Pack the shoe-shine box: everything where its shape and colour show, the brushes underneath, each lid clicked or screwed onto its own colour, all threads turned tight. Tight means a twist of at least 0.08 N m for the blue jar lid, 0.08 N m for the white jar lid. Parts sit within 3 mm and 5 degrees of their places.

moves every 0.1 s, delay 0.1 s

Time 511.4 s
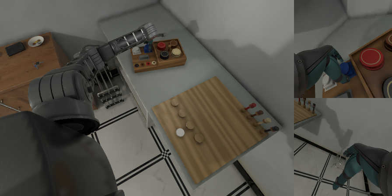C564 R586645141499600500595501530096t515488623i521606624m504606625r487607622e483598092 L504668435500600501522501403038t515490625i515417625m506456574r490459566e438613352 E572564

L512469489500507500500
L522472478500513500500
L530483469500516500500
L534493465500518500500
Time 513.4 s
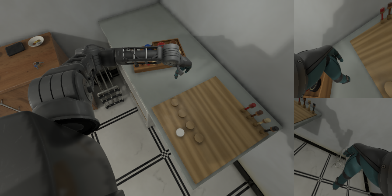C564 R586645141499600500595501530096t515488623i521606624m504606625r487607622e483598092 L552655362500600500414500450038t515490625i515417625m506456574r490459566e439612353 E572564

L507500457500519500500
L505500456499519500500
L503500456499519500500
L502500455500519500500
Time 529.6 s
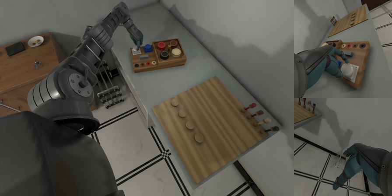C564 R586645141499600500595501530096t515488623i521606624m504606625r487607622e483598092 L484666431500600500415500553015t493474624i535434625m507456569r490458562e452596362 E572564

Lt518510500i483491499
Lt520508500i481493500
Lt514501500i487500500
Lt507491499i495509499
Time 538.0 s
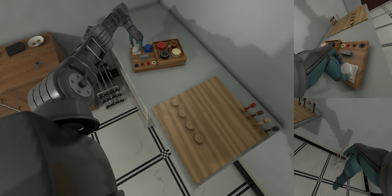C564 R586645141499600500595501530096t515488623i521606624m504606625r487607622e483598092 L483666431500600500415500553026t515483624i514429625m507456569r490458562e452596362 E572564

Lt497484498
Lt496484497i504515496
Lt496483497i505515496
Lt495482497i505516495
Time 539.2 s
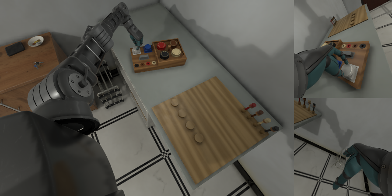C564 R586645141499600500595501530096t515488623i521606624m504606625r487607622e483598092 L484665431500600501415500553006t498468624i532439624m507456569r490458562e452596362 E572564

L500502499t509511500i492490500
Lt518510500i483491500
Lt520508500i481493500
Lt514501500i487500500
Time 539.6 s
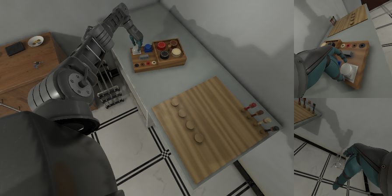C564 R586645141499600500595501530096t515488623i521606624m504606625r487607622e483598092 L484666430500600500415500553026t503482625i527427625m507456569r490458562e452596362 E572564

Lt507491499i495509499
Lt502483497i501517497
Lt501481497i502518497
Lt497483497i503516496
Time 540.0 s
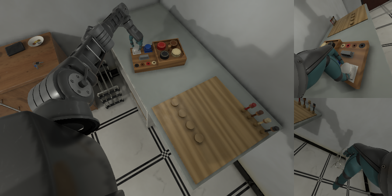C564 R586645141499600500595501530096t515488623i521606624m504606625r487607622e483598092 L484666431500600500415500553024t516482624i515429625m507456569r490458562e452596362 E572564

Lt495484497
Lt495484497i505515496
Lt495482497i505516495
Lt496481497i506516495
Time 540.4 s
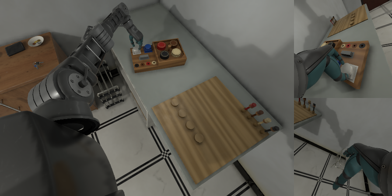C564 R586645141499600500595501530096t515488623i521606624m504606625r487607622e483598092 L484666430500600500415500553022t512480624i517431625m507456569r490458562e452596362 E572564

Lt496480498i504517495
Lt498480498i503516496
Lt499485499i501515497
Lt501486499
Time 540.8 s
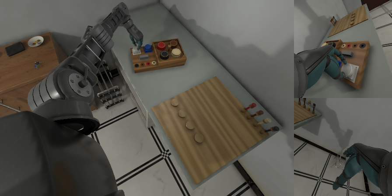C564 R586645141499600500595501530096t515488623i521606624m504606625r487607622e483598092 L484665431500600501415500553009t503470624i527437624m507456569r490458562e452596362 E572564

Lt493506501i506497501
Lt492510500i505493501
Lt494512500i504492500
Lt503513500i496489500
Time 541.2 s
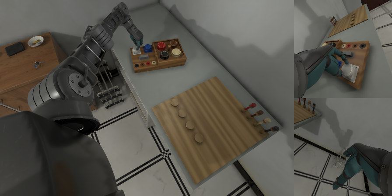C564 R586645141499600500595501530096t515488623i521606624m504606625r487607622e483598092 L484666431500600500415500553012t495472624i534436625m507456569r490458562e452596362 E572564

Lt514511500i486490500
Lt521509500i480492500
Lt518504500i485497500
Lt510496499i492506499
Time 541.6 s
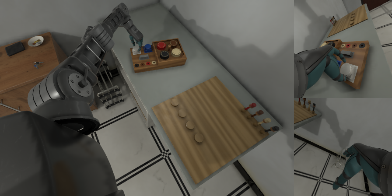C564 R586645141499600500595501530096t515488623i521606624m504606625r487607622e483598092 L484666431500600500415500553028t506484625i522425625m507456569r490458562e452596362 E572564

Lt504486498i500514498
Lt501481497i502518497
Lt497483497i502516497
Li502514497
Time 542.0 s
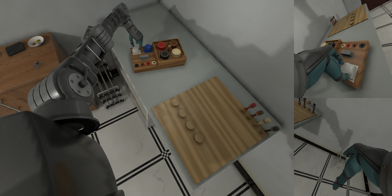C564 R586645141499600500595501530096t515488623i521606624m504606625r487607622e483598092 L484666431500600501415500553022t516480624i515431624m507456569r490458562e452596362 E572564

L500502499t496485497i504514496
Lt496488498i505511496
Lt495487498i506512496
Lt495486499i506513497
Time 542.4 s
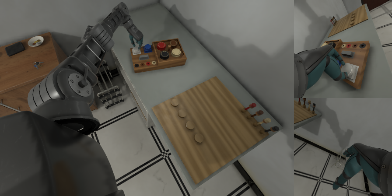C564 R586645141499600500595501530096t515488623i521606624m504606625r487607622e483598092 L484666431500600501415500553015t511475623i518435624m507456569r490458562e452596362 E572564

Lt495485499i504514497
Lt498485499i502515496
Lt499486499i499514496
Lt493505500i506499500
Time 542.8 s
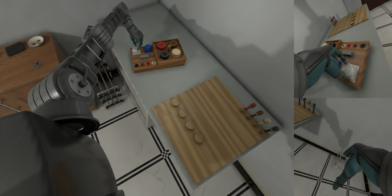C564 R586645141499600500595501530096t515488623i521606624m504606625r487607622e483598092 L484665431500600501415500553007t503469624i528438625m507456569r490458562e452596362 E572564

Lt492509500i506495501
Lt492510500i506494501
Lt499512500i500491501
Lt510510500i489490500
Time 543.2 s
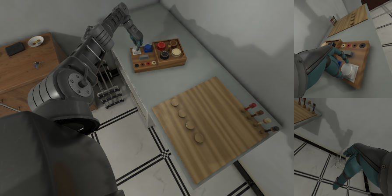C564 R586645141499600500595501530096t515488623i521606624m504606625r487607622e483598092 L483666431500600500415500553014t495475625i535435625m507456569r490458562e452596362 E572564

Lt519510500i481491500
Lt520507500i482494500
Lt513499499i489502499
Lt506489498i497511498
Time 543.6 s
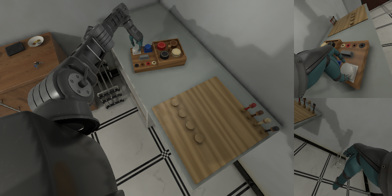C564 R586645141499600500595501530096t515488623i521606624m504606625r487607622e483598092 L484666430500600500415500553031t514485625i517424625m507456569r490458562e452596362 E572564

Lt501482497i501518497
Lt497482497i502517497
hold
Lt496485497i504514496
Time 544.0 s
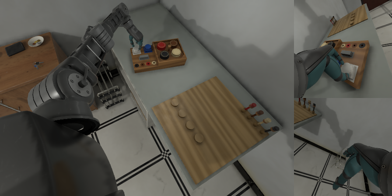C564 R586645141499600500595501530096t515488623i521606624m504606625r487607622e483598092 L484666431500600500415500553022t515480624i515431625m507456569r490458562e452596362 E572564

Lt495484497i505515496
Lt494483498i506515496
Lt494486498i505513496
Lt494485498i505514496
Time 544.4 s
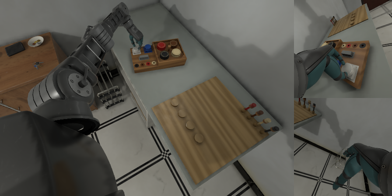C564 R586645141499600500595501530096t515488623i521606624m504606625r487607622e483598092 L484666431500600501415500553014t512474624i519435624m507456569r490458562e452596362 E572564

Lt495485498i504515496
Lt495484498i502516496
Lt499489500i500512497
Lt495495500i500507499
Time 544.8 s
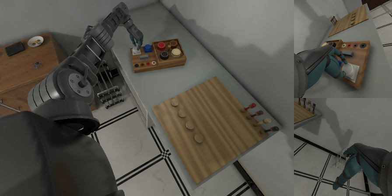C564 R586645141499600500595501530096t515488623i521606624m504606625r487607622e483598092 L484665431500600501415500552010t506471625i529438625m507456569r490458562e452596362 E572564

Lt489503499i504498500
Lt486507498i505495501
Lt490509498i502492500
Lt501512498i494489500
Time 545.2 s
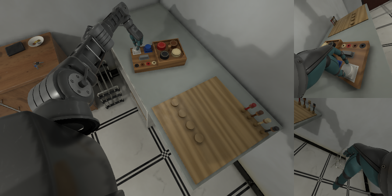C564 R586645141499600500595501530096t515488623i521606624m504606625r487607622e483598092 L483665431500600501415499552010t501471626i534437625m507456569r490458562e452596362 E572564

Lt514511500i485490500
Lt518509500i482493500
Lt498498500i501501500
Lt504499500i498498500m500501504r500501502
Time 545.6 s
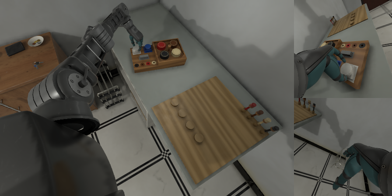C564 R586645141499600500595501530096t515488623i521606624m504606625r487607622e483598092 L484666431500600500415500553029t508484625i522425625m507456569r490458562e452596362 E572564

Lt505499499i496497500m500501505r500501504
Li492496500r500501504
Lt507501499
Lt504506500i498495500
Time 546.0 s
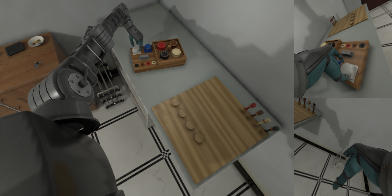C564 R586645141499600500595501530096t515488623i521606624m504606625r487607622e483598092 L484666431500600500415500553029t513484624i517423625m507457574r490460565e452596362 E572564

hold
Lt500504500
Lt499501500
L500492500
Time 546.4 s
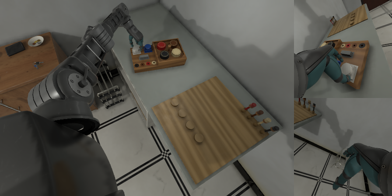C564 R586645141499600500595501530096t515488623i521606624m504606625r487607622e483598092 L484666430500600500415500553037t517489624i515418625m507457574r490460566e452596362 E572564

L500481500t499500500
L498472500
L499466500
L500468500
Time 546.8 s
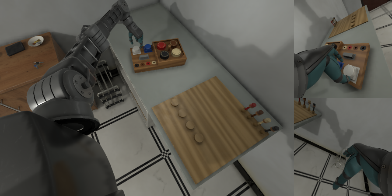C564 R586645141499600500595501530096t515488623i521606624m504606625r487607622e483598092 L483659431500600501415499553037t515489624i515418625m507457574r490460566e446596362 E572564

L500475500
L500485500
hold
hold
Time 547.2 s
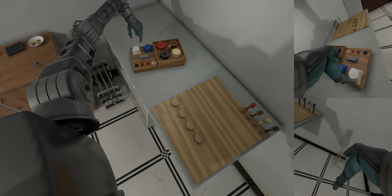C564 R586645141499600500595501530096t515488623i521606624m504606625r487607622e483598092 L484649431500600501415499553037t515489624i515418625m507457574r490460566e440593362 E572564

hold
B501500498
B508501486
B519503468
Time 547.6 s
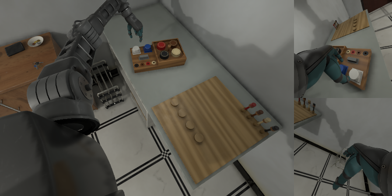C564 R586645140499600500595501530096t515488623i521606624m504606625r487607622e483598092 L484648430500600500415500553037t515489624i515418625m507457574r490460566e440592362 E572564

B528505451
B532507444
B530508447
B523507460
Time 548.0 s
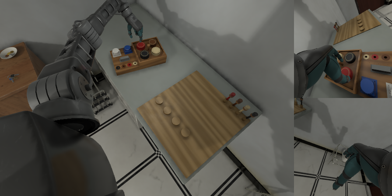C564 R586641137499600500596501528096t515488623i521606624m504606625r487607622e483595090 L492645430500600500417500555037t515489624i515418625m507457574r490460566e442589361 E572564

B512504479
hold
hold
hold
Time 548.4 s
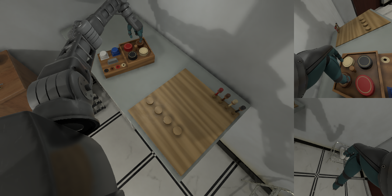C563 R584643134499600500595501530096t515488623i521606624m504606625r487607622e482596085 L482647424499600500415499553037t515489624i515418625m507457574r490460566e439591356 E572564

hold
hold
hold
hold
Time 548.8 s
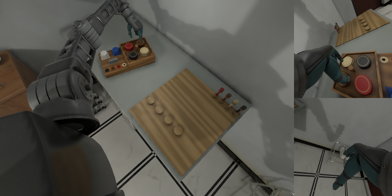C563 R585643134499600500595501530096t515488623i521606624m504606625r487607622e482596086 L483647424500600500415500553037t515489624i515418625m507457574r490460566e440591356 E572564

hold
Le504508498
Le508512497
Le509512497
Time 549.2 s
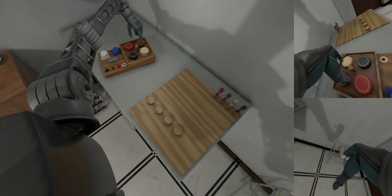C563 R585643134499600500595501530096t515488623i521606624m504606625r487607622e482596086 L483647424500600500415500553037t515489624i515418625m507457574r490460566e441592356 E572564

Le508510498
hold
hold
hold
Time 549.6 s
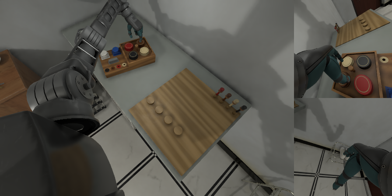C563 R585643134499600500595501530096t515488623i521606624m504606625r487607622e482596086 L483646424500600500415500553037t515489624i515418625m507457574r490460566e444596355 E572564

L501498499t500499500i500501500
L506490496500499500500t500495500i500505500
L513482491500497500500
L525484482500494500500t500495500i500505500e491521489
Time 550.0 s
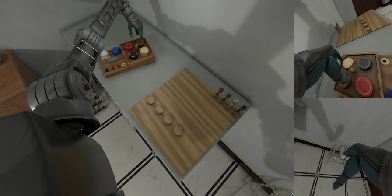C563 R585643134499600500595501530096t515488623i521606624m504606625r487607622e482596086 L485644423500600501415499552033t515487624i515420625m507457574r490460566e443596355 E572564

L535492474500492500500t500496500i500505500e493529485
L542498469500490500500t500496500
L544499469499490499500t500501500i500501500
L544499469499490499500t500495499i500506499m500500499r500500499
